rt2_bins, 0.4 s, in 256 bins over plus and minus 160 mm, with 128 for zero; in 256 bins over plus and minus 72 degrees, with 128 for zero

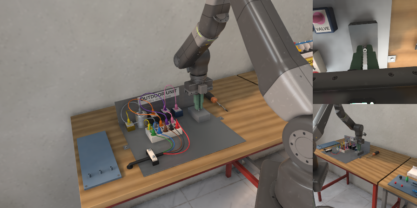R 450 -383 835, 0 0 -100, -67 -74 0, 8. Base. Camera 168 496 1333, 43 -78 -46, -89 -44 -10

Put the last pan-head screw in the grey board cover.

0 128 131 128 128 128 128 255 128 128 128
